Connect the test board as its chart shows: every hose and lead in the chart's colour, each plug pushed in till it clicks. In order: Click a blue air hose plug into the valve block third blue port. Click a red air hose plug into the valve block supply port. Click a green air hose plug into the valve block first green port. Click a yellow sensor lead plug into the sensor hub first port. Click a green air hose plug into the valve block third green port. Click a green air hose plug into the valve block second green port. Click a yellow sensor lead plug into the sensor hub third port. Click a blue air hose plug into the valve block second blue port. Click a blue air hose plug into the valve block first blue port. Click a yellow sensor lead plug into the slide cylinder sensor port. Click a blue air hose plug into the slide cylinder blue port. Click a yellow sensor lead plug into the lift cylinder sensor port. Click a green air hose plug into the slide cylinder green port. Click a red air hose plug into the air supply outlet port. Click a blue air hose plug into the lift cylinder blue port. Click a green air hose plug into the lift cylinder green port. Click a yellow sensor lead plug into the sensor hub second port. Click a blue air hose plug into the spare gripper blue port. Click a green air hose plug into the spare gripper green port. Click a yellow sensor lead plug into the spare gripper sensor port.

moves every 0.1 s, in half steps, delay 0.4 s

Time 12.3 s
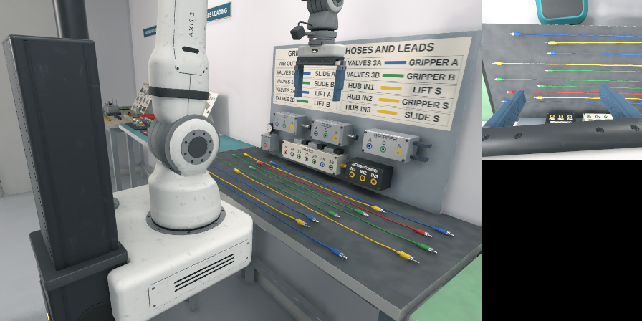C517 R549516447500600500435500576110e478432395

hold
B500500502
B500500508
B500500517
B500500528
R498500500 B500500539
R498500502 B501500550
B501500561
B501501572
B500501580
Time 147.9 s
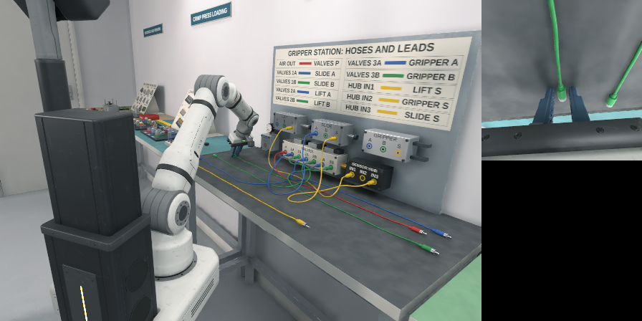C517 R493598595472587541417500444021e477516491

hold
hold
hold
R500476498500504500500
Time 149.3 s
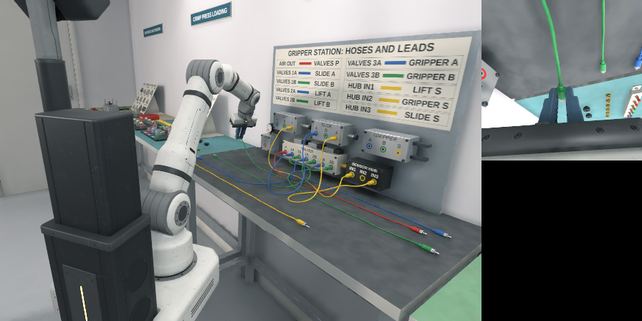C517 R501570584485586548405500470011e473502474

R553478418498538500500
R550482416500538498500
R550484416500536498500
R548486416498536500500
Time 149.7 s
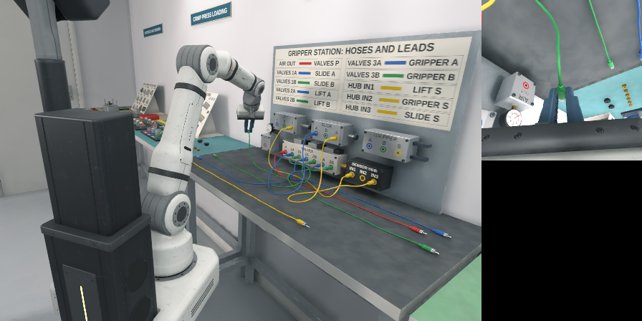C517 R511562568498586550400499497011e469494459

R553490418498538500500
R553490418498538500500
R554488416498538500500
R560488417498538500500
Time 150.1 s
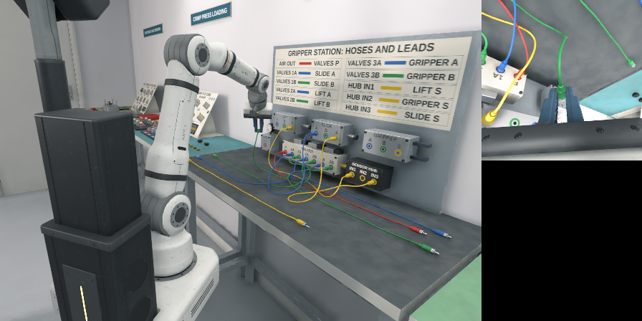C517 R522559550512586549403500524011e465490446

R567488419500538500500
R573490421500538500500
R581488426498536498500
R593490440498534498500
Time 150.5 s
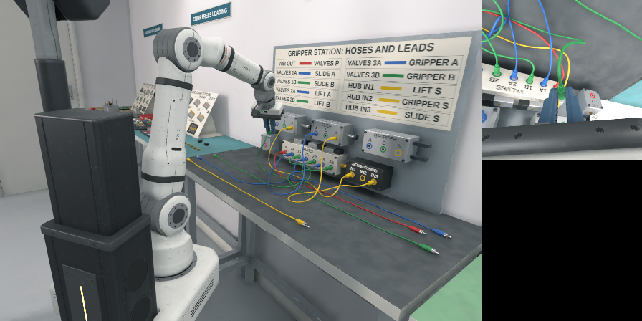C517 R534556532524587544413499550011e462488438

R602494458498534500500
R601504480498530500500
R594510500500526500500
R575514513500516498500
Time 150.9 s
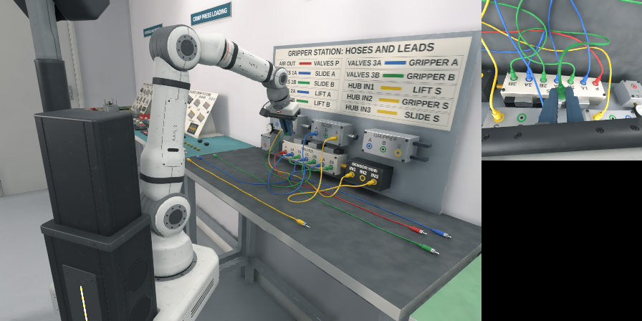C517 R550554517535587536429499571011e463488436

R551514516
R525508513
hold
hold
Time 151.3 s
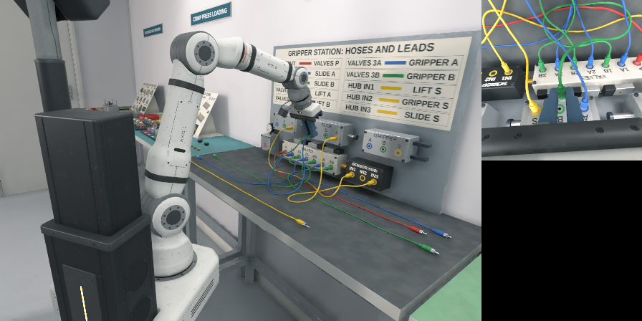C517 R570555515540587528443499582011e474491443

hold
R508498508
R515498513
R515500513
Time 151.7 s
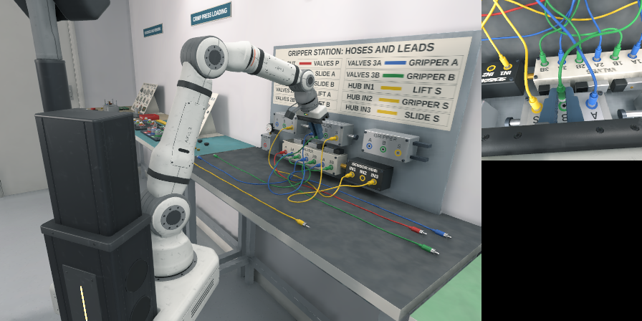C517 R573556517541587528443500582011e477492445

R510498508
R506498504
R508500506
R510500510
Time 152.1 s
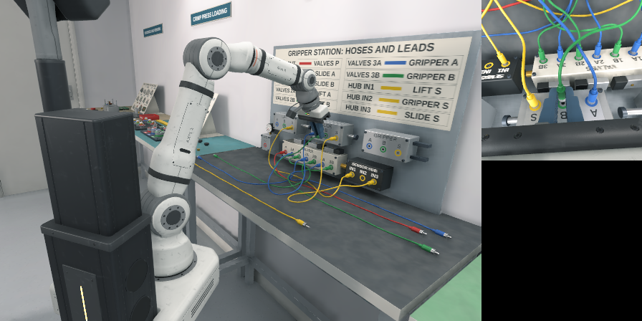C517 R575556519541587528443500582011e479493447

R515500511
R519500513
R521500515
R521500515
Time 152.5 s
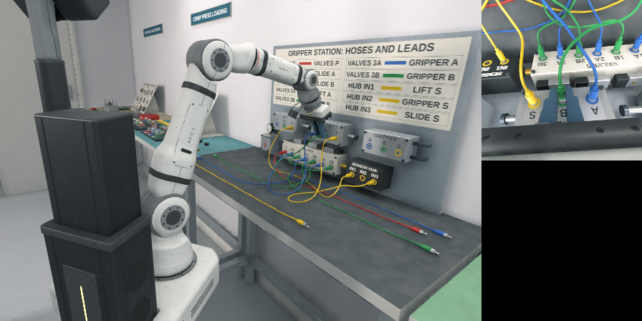C517 R576556520540587528443500582011e481494448

R512500509
R506500506
R500500502
R498500500
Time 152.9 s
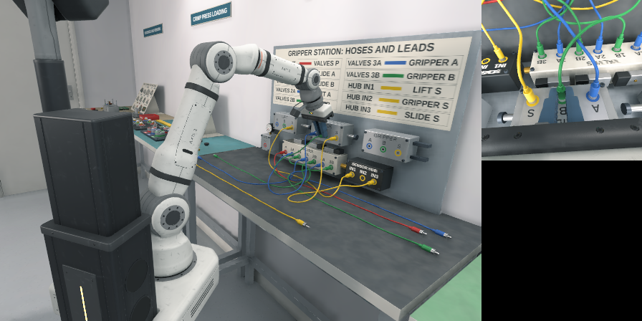C517 R578556521539588527443500582011e483495450

hold
hold
R498500500500500500510
R500500502
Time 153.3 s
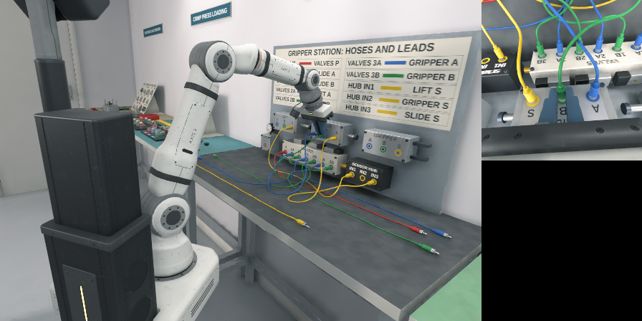C517 R578556521541587528443500582011e481494449

hold
hold
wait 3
R498496496
R483486485
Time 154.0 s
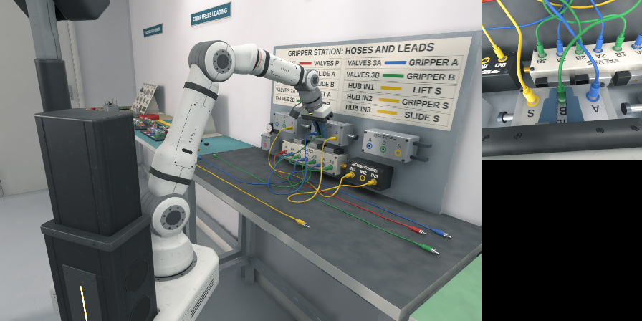C517 R578556521541587528444500583019e481494449

R469476469500504500500
R453472442500514500500
R450478418500526500500
R458490400500532500500
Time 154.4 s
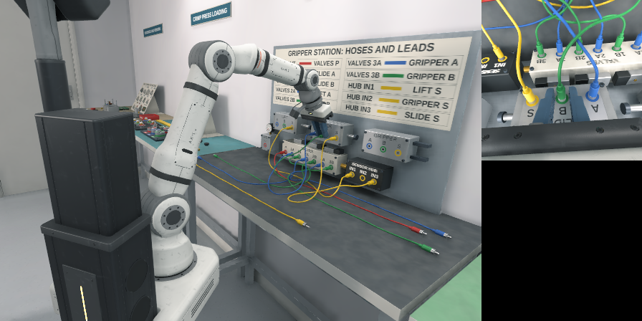C517 R576555520541587528443500582021e480494448

R475502391500536502500
R503512390500538502500
R525516393498540500500
R542518398498540500500
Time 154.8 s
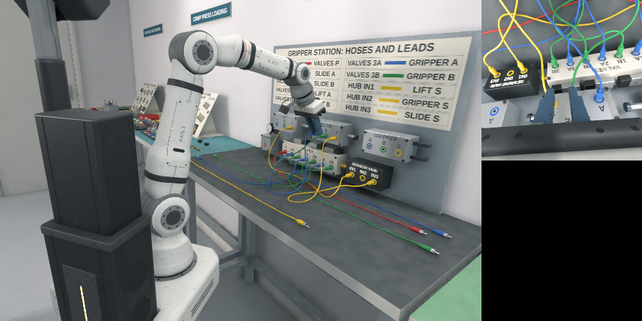C517 R567551504545586522457500590021e467489437

R550518404498540500500
R554516410498540500500
R556516415498540500500
R560516417500540500500
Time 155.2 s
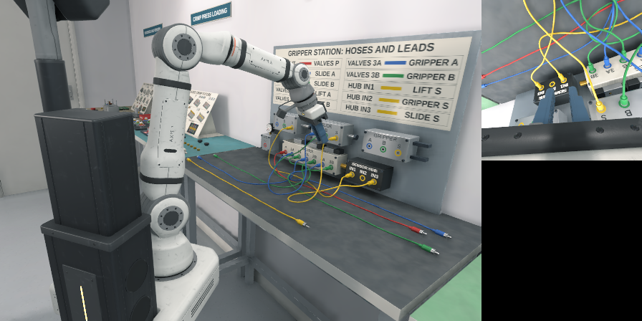C517 R570554482549587509484499599021e463488432

R563516419500540500500
R561516421498538500500
R561518421498538500500
R563522421500540500500
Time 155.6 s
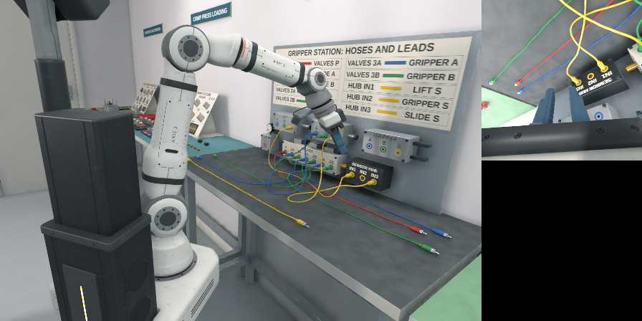C517 R582557464549587494512499599021e470489433

R563526421500540500500
R565532423498540498500
R565538425498538498500
R565554435498538500500
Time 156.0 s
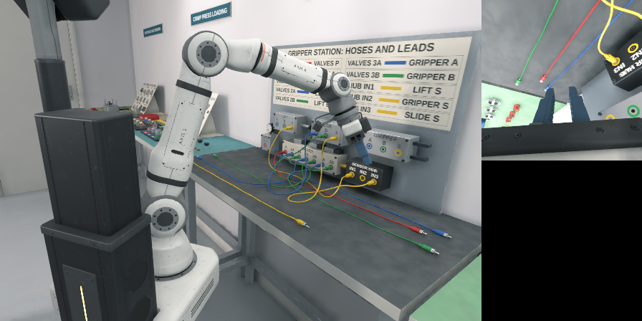C517 R595561447545587481540500592021e482492434

R564568443500538500500
R556582458500534500500
R543588468498530498500
R523580483498524498500
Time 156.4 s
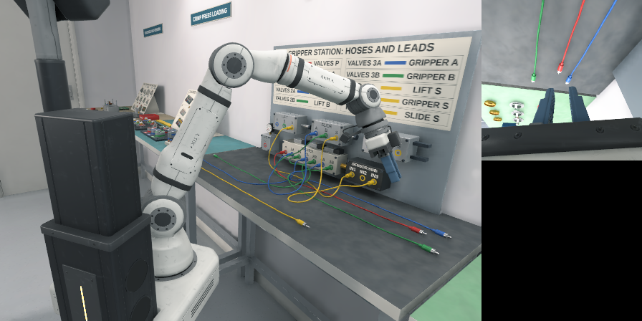C517 R609569432538587468564500577021e498499434

R512566491500516498500
R504536496500508500500
hold
R498500502
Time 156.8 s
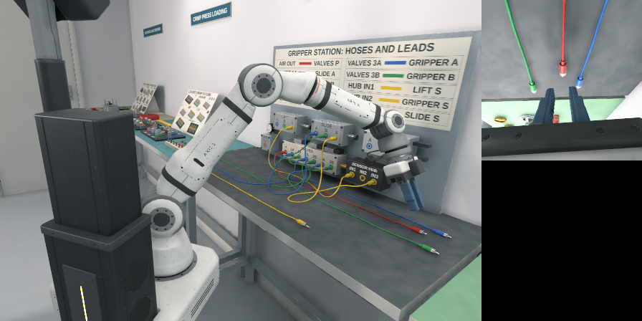C517 R618587425530587460580500560021e514509435

hold
R500502500
R502516500
R504530500500500498500
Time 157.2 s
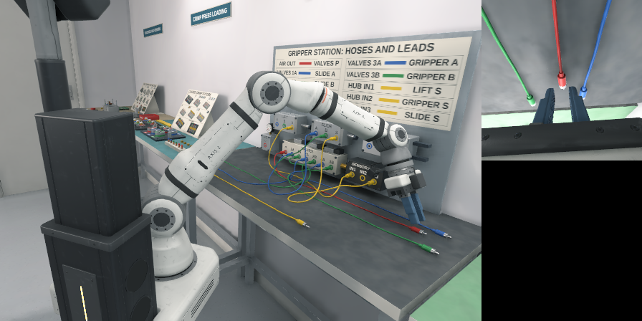C517 R619592424528587459582500557021e516511435

R502532500
R502524500
R500512500
hold
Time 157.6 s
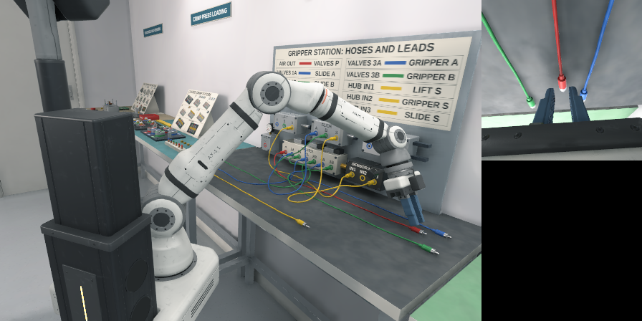C517 R619595424529587459582500557021e517512435

hold
R500500500500502500479
hold
R500500500500500500500
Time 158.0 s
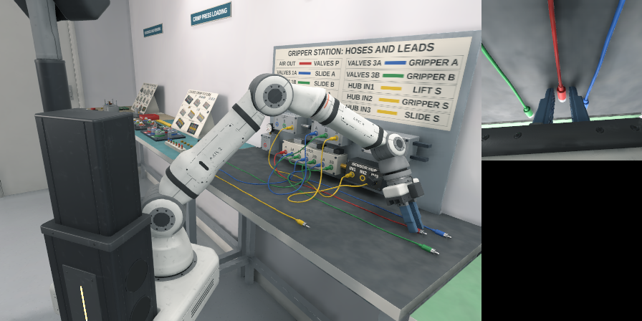C517 R619598424529586459582500557021e518513435

hold
hold
hold
R496476502500498500500
R492448508500496500500
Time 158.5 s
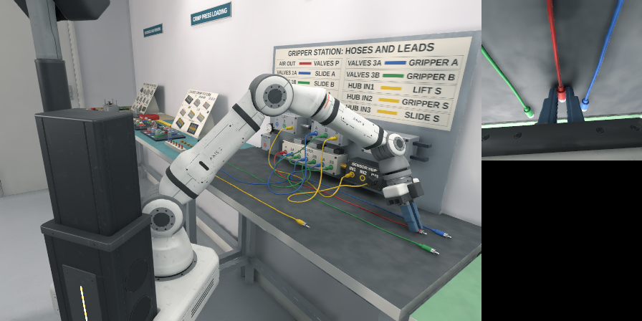C517 R619598424529586459582500557011e518513435

R477422521500490500500
R463412534500484500500
R450410546500480500500
R442418557500480502500
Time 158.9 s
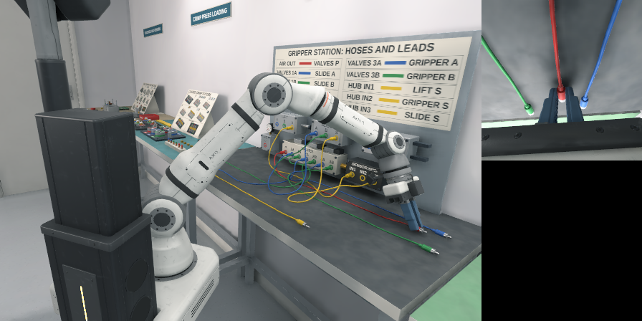C517 R618593425530586459581499558011e516511435

R437436567500478502500
R433450577500478500500
R432462585500476500500
R432470591500476502500
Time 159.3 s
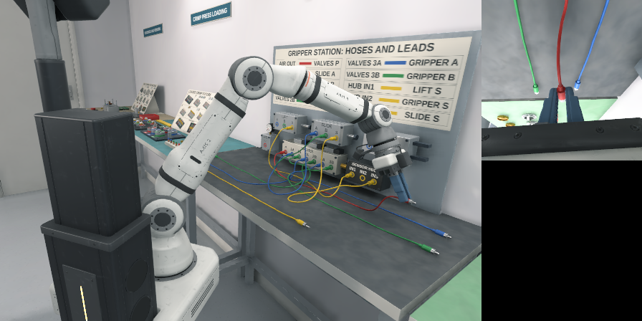C517 R608575434535586463573500568011e502501436

R434478593500476502500
R434482593502474500500
R434486595502474500500
R434488595500474502500
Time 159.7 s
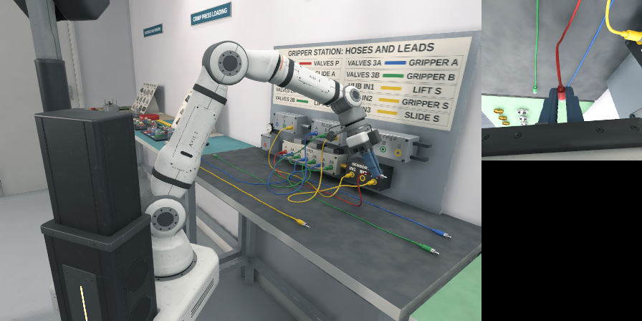C517 R594567451540586470560500580011e487494438

R436492597500472502500
R436494599502472500500
R434494599502472500500
R434496599500472502500
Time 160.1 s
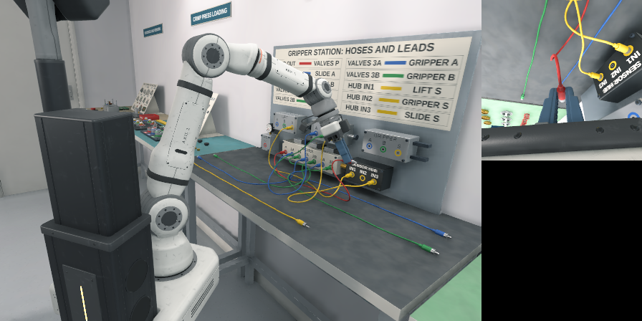C517 R580563471545586478544500590011e476491440

R436498599500470502500
R436498599500470500500
R436500599500472500500
R436500599502472502500
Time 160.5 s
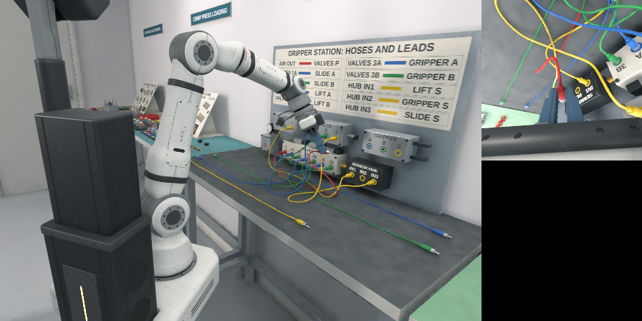C517 R566562492549586488525500597011e470490441

R436502599502472502500
R436502599500472500500
R438504601500472500500
R438504603500472500500
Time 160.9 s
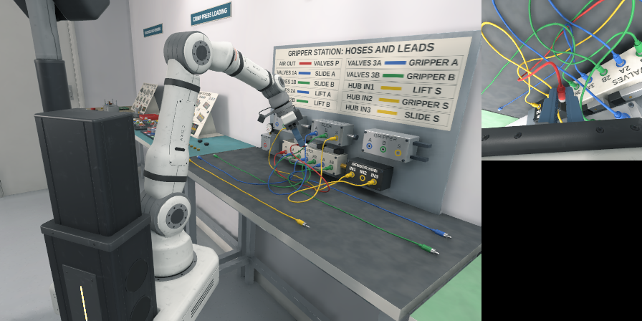C517 R553562513550586498504500600011e467490445

R438504603502472502500
R438508603502474502500
R442512601502474500500
R444514602500474500500
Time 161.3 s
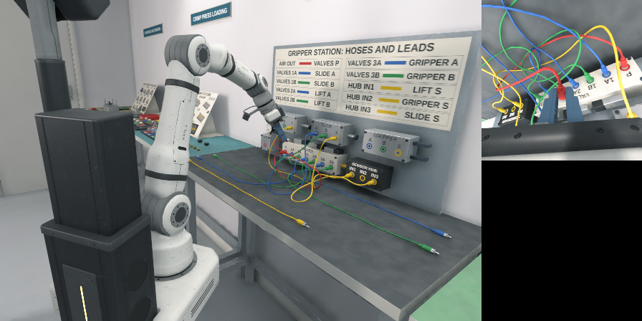C517 R540563534550586508484501599011e466491452

R448518604500476500500
R454526604502478500500
R466538602502478500500
R480550597500478500500
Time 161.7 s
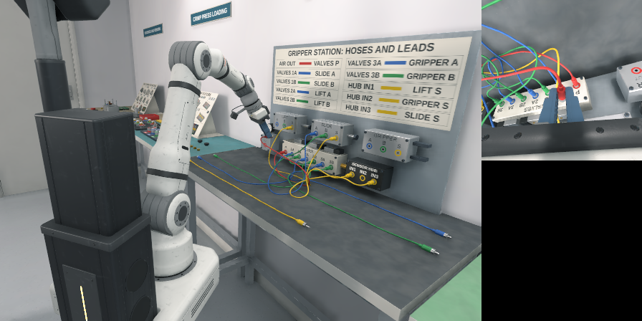C517 R527565555547586517465501594011e466495462

R498562590500480500500
R507566580502484500500
R514556557502490502500
R518542535
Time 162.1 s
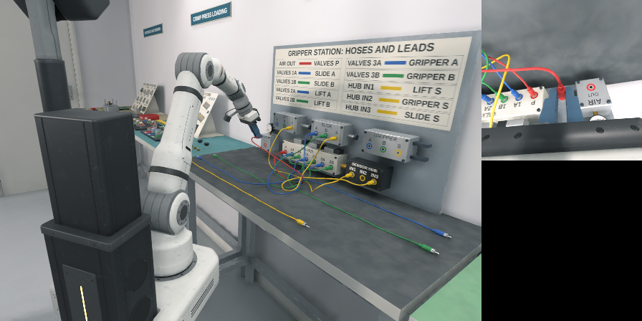C517 R520572577544587524451501587011e467503477

R515522513502498500500
hold
R500498498
hold
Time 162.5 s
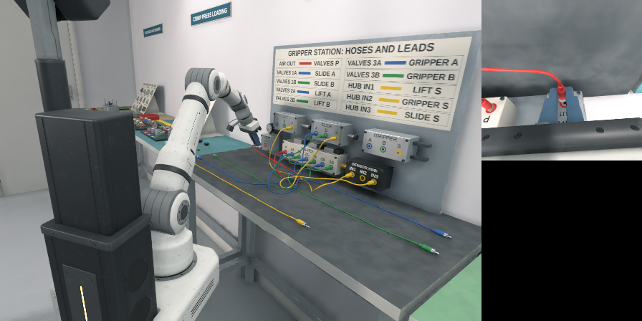C517 R522584590541587527444500583011e471512489

hold
R506496506
R512494509
R512496509
R508498508
